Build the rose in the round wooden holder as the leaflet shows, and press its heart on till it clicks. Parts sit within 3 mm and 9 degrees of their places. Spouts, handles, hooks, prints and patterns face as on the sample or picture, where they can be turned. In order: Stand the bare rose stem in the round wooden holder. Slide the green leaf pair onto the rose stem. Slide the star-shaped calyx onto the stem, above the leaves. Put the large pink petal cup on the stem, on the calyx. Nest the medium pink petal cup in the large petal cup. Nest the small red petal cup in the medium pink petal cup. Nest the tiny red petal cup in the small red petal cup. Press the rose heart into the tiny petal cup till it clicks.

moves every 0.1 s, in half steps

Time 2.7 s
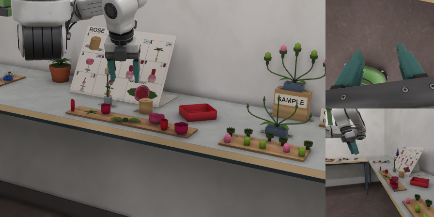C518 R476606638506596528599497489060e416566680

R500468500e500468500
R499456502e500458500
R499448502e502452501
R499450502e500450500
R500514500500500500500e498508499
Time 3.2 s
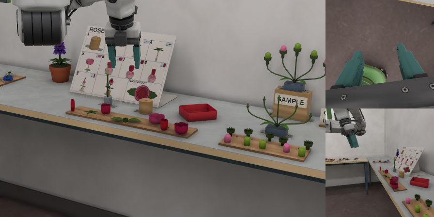C518 R476596638506596528599497489060e416557680

R500528500500500500500e498526499
Re500522500
hold
hold
R513498506499500497500
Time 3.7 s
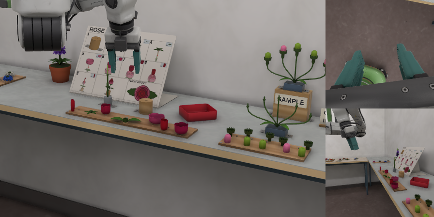C518 R476599638507596528599496488060e416560680

R532502512497502492500
R500500500500500500500
hold
hold
hold
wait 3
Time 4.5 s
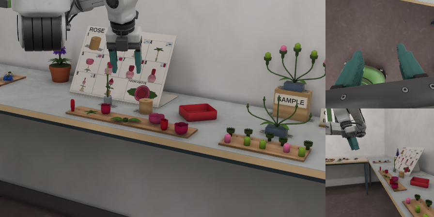C518 R477599639507596528599496488060e416561680

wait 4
R508500501499500497500
R534504508497504492500
R575510522495508482500
R618514539495510472500e523552497
R644518559499512467500e530572496
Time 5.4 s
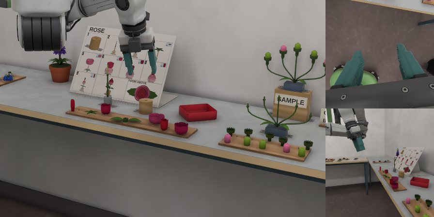C518 R492601643520595524597483484060e419567680

R650524577504514467500e530580491
R635528586509512469500e525578487
R610530583513508475500e522568486
R578526567512506483500e516550488
R543518541509504491500e509534491
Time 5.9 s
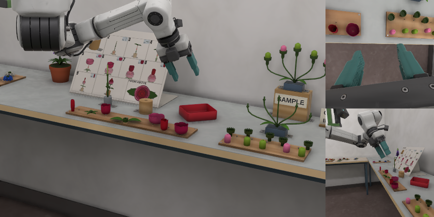C518 R524609664543586527589464474060e426585677

R515506515e502514496
hold
R500498500
hold
B500500501
B500500509
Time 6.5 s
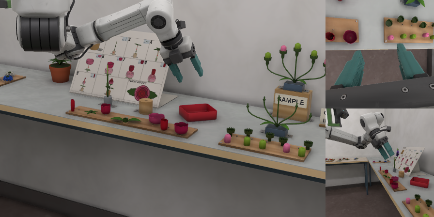C518 R526610666545585528588462472060e426587677

B500500524
B500500539
B500500551
B500500560
B500500566
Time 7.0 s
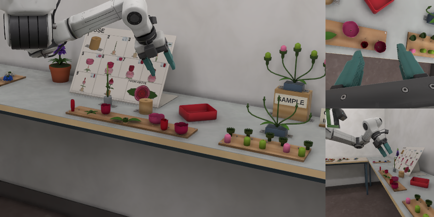C518 R500610688540585535592463487060e400587682

B500500568
B500500565
B500500559
B500500550
B500500538
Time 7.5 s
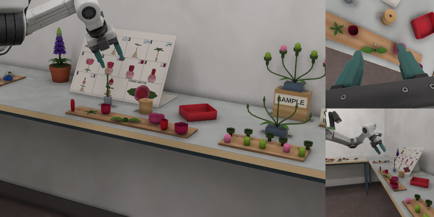C518 R458610711530585544592462509060e362587682

B500500523
hold
hold
R499502513503504503500 B500500500
R499504528508510506500
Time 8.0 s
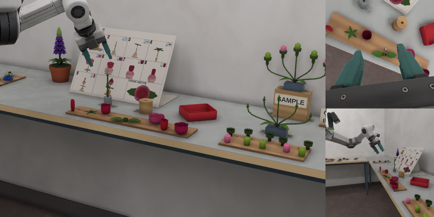C518 R450610715528585545592463511060e355587681

R498506545515516511500
R498508558518520514500
R499508567521522518500
R498508569522524519500
R497510571522524519500
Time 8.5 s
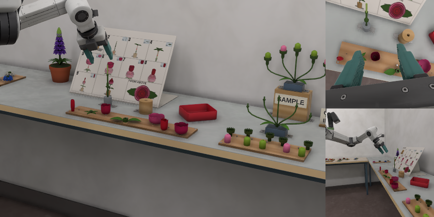C518 R449612731526580554596476488060e355583683

R497510571522524520500
R498508569522522520500
R499508563521520518500
R498506549515514515500
R498502534510510511500
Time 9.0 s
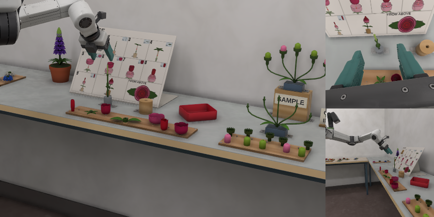C518 R449615748524574563595497467060e357579684

R500500515
R500500504
hold
hold
R501512503500500500460
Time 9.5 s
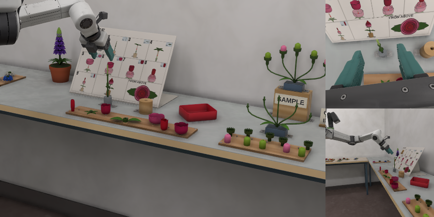C518 R449615751524573564594500465060e357578685

R501526507500500500460
R501542512500500500460
R502550514
R503556517501500498466
R503556517
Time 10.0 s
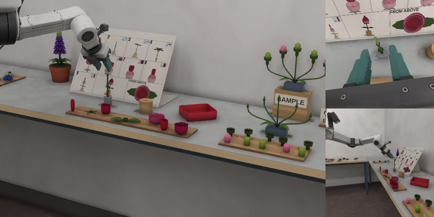C518 R449628754524573564594500465030e359584684

R502554516
R502554514502500501500
R504544515
R504534515
R504524515
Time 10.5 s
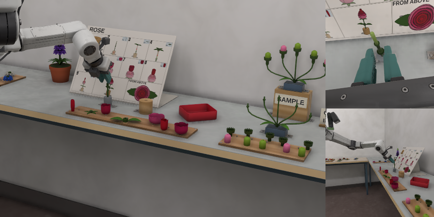C518 R450640759524572565594500465018e362591683

R505516513
hold
R501500503
R500500500
hold
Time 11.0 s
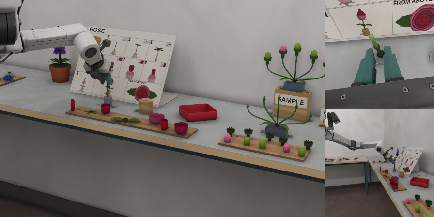C518 R451642760524572565594500465018e364592683

R501498498500500500482
R500498500
hold
hold
hold
hold
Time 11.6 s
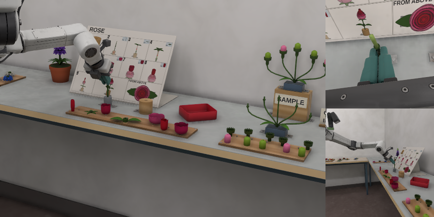C518 R451642760524572565594500465005e364592683

hold
hold
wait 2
R500488500
R500472500
R500452500
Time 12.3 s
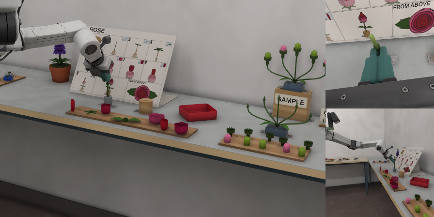C518 R451638760524572565594500465005e363590684

R503438497
R517434492500504500500
R537444481500510500500
R563466471500516500500
R583488460500522500500
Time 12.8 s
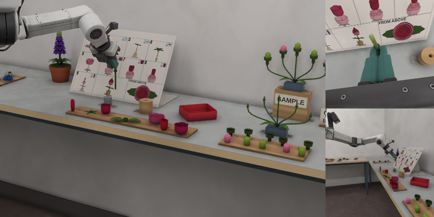C518 R461625755530573562590500457005e366583687

R589500456500524500500
R579502460498522499500
R558502473498516499500
R536500483500510500500
hold
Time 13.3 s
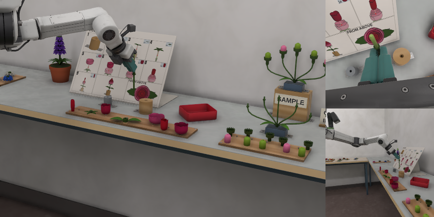C518 R477625748539573557583500444005e375583689

R503500497
hold
hold
R509498495
R523500488
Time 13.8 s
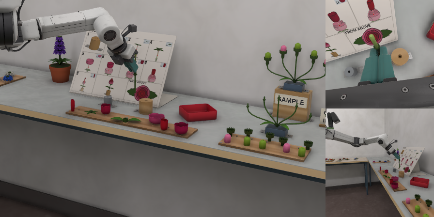C518 R479625747539573557583500444005e376584689

R539502480
R548504475e541496507
R543508477e537498505
R529514484e525502502
R515520491
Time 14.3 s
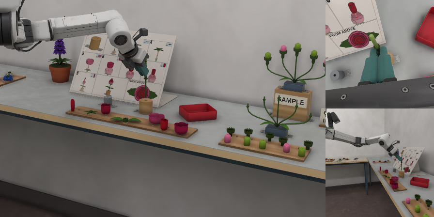C518 R488628742538573557583500444005e384583691

R506522496
R501528498
R501534498
R500540500
R500542500
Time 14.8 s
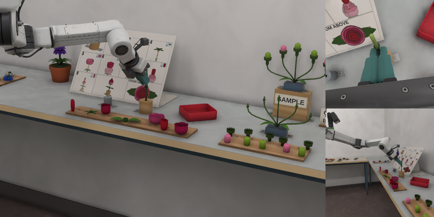C518 R489637742538573557583500444005e386588689

R498534499
R498522499500500500515
R500510500
hold
hold
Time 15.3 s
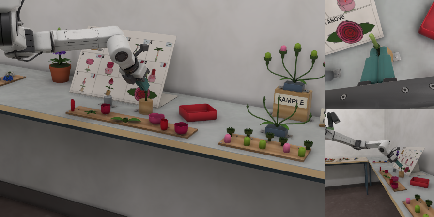C518 R489641742538573557583500444005e386591688

hold
hold
hold
hold
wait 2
R491496490
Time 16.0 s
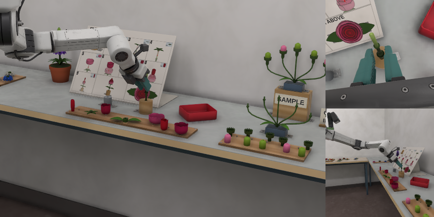C518 R489641742539573557583500444020e386591688

R483492475
R470486454500498500500
R459482438500494500506
R463488444499482502500
R474498460499470502500
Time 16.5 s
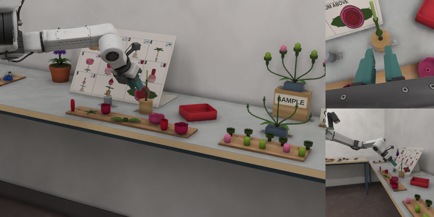C518 R481638730535573559586500449023e378592687

R483504475499464502500
R487506485500462500500
R492508488498462499500
R491508485497462501500
R491508485499462502500
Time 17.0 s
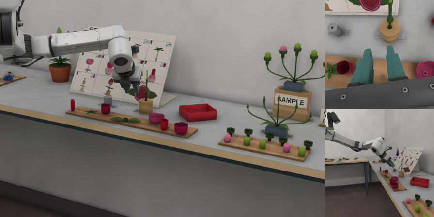C518 R477640725513574566598500481026e386596687

R491508485500462500500
R491508485500462500500
R491508485499462502500
R491508485499462502500
R491508485500462500500
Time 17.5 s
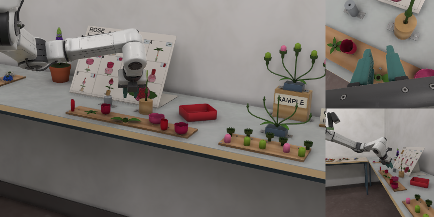C518 R475643721489574566599500517026e398599685

R490508483500464500500
R491508481500464500500
R492508483498462499500
R493510482498462499500e540476504
R492512479500466500500e537450516
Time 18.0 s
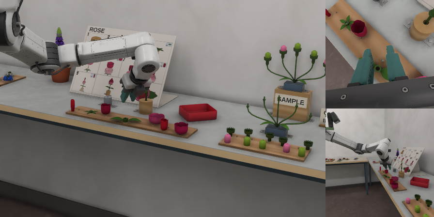C518 R473645716467575557587500550026e408599684

R491514481500470500500e533452515
R491518481498482499500e518472508
R493518482500492500500e507482505
R495512487e501492503
Re499496502
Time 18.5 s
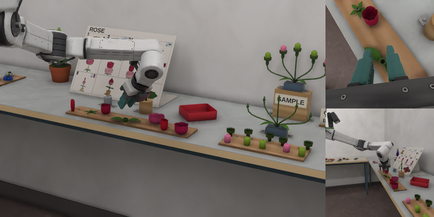C518 R471649712459575552578500562026e413592686

hold
R500500500
R500502500
R500512500
R499522502e503500499
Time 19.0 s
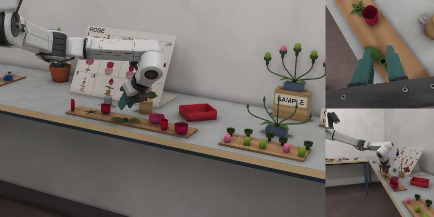C518 R471650711459575552578500562026e413592686

R499536502e506494501
R499544502e509494500
R497538501e507498499
R499524502e507498499
R500512500e504498500
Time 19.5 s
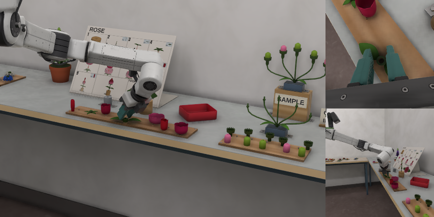C518 R470660712459575552578500562026e415591686

hold
hold
R500498500498500499497
R500498500498500499496
hold
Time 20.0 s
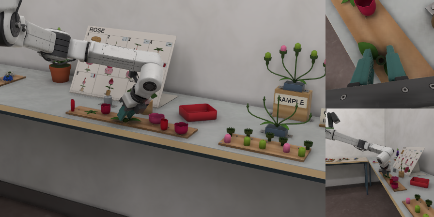C518 R470660712459575552578500562026e415591686

hold
hold
R500500500500500500497
hold
R501500498502500501497
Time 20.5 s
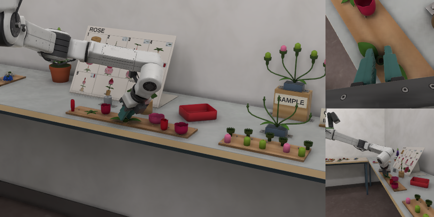C518 R470661712459575552578500562017e415591686

hold
hold
hold
hold
R499488502
R499474502e500472509
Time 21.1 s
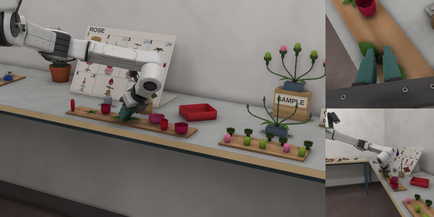C518 R470659712459575552578500562017e415591686

R501450503500502500500e503444517
R505432504498504499500e505424519
R509420515498510499500e507406518
R514414528500516500500e502410514
R521412538500522500500
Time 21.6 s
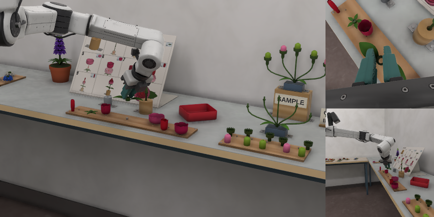C518 R473639717464575556584500554017e416570691

R524412544499526502500
R527410547499528502500
R528414550500526500500
R529434554500520500500
R530456555500514500497e506472496
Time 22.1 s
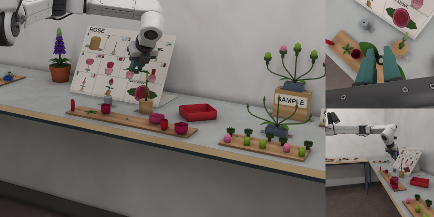C518 R480619730477575562594501535016e413556692

R524478544501508498496
R516490529501502498509
R507498514
hold
R500500500502500501497
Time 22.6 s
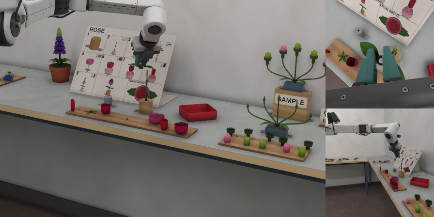C518 R483617736478575562594500533016e415555691

R500500500502500501496
R501498498500500500509
hold
hold
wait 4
R506500511500500500508
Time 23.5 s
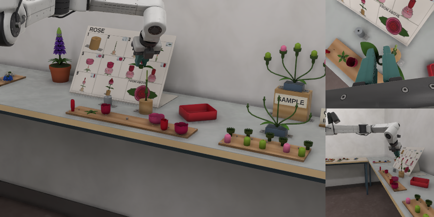C518 R483616735478575562595500533015e416555691

R512502523
R521502536
R524506544
R520518535
R509532519
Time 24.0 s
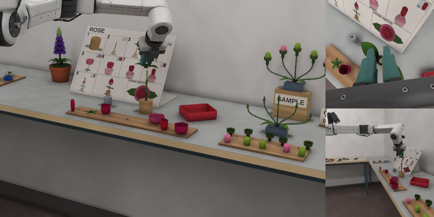C518 R488618744478575562594500533015e422558689

R504540506
R502542501
R500534500
R498530499
R500524500e505508498
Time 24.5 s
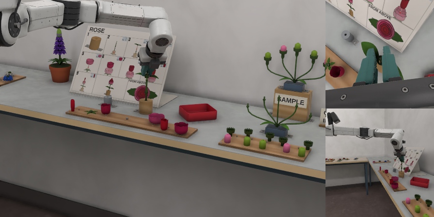C518 R489629745478575562595500533015e424564689

R500524500e505506498
R499530497
R497540497
R498538499
R497534501
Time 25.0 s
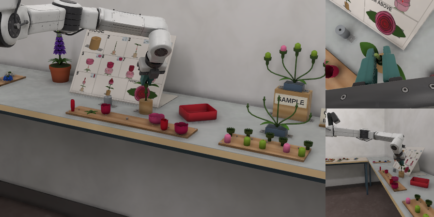C518 R488638745478575562595500533016e425568688

R498528499
R498520499500500500510
R500508500
hold
hold
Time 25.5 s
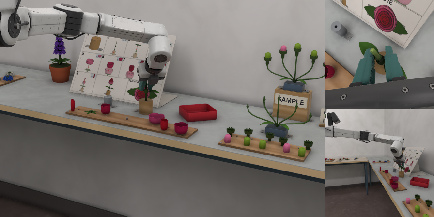C518 R488642745478575562595500533026e425571688

hold
hold
hold
hold
hold
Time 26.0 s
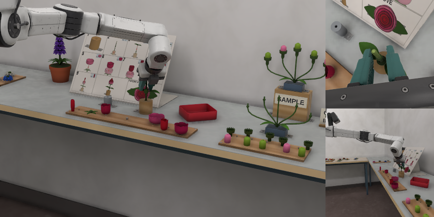C518 R488642745478575562595500533026e425571688

hold
hold
R502490490
R507480479
R516478454
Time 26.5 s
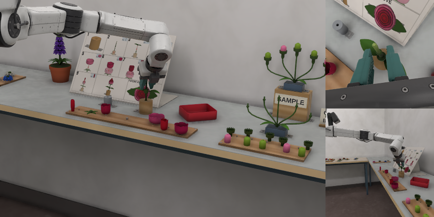C518 R489640742478575562594500533026e425570688

R516482435500504500497
R481492444500516500500e453480517
R437506470500528500500e406476529
R410514491500534500500
R401518502499536502500
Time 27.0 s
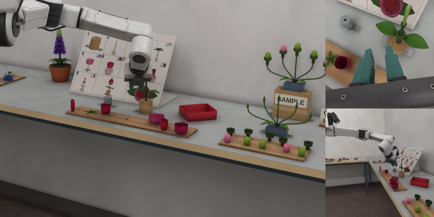C518 R477640732492575566599500512023e408565693

R397516509497536501500
R399518510498538499500
R400518508500538500500e369476490
R401518507500536500500
R408518505500532500500
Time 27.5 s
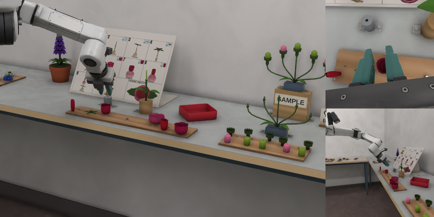C518 R453644734513575565598500480023e372560692

R418522503500528500500
R445522502500516500500
R470520498
R488514497
R496502500500500500500
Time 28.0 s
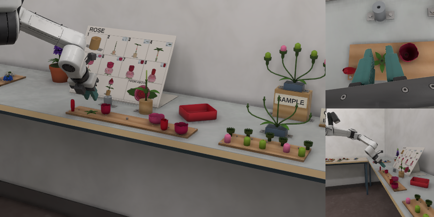C518 R439650735521575563595500468023e358560687

R500498500
hold
hold
hold
R500504500500504500500
R502508501500508500500
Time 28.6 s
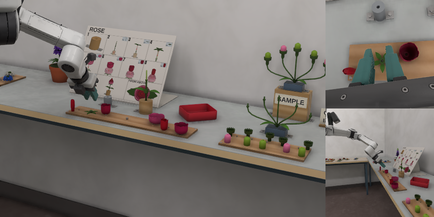C518 R439650735523575562594500466023e358560687

R501514503500514500500
R502522501500522500500
R502528501500528500500
R504530502500530500500
R503528503500526500500
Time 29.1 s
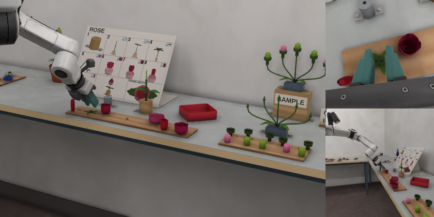C518 R440657735536575556584500446023e357560686

R502524501500520500500
R500520500
R501516498498504499500
R501510498
R500504500500500500500
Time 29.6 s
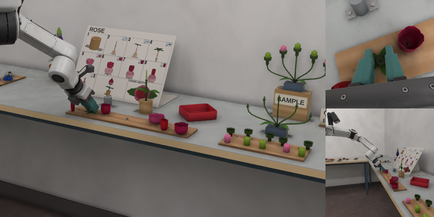C518 R440661735540575553580500440023e358561687

hold
R500502500500500500497
hold
R498502499500500500497
hold
R497502501499498502497
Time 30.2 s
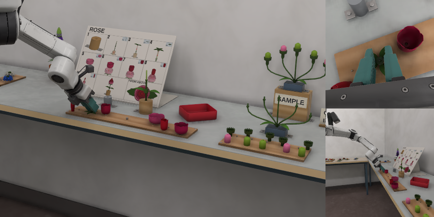C518 R441661735541575553580499439019e357561687

R497502501499498502497
R497502501499500502497
R500502500502500501497
R500502500502500501497
R500502500500500500497
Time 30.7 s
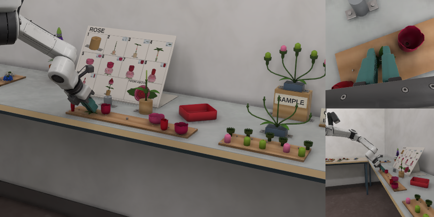C518 R440661735540575553580500439014e357561687

R500502500499500502497
hold
R500502500500498500497
R500502500500498500497
R500502500500500500497
R500502500500500500497
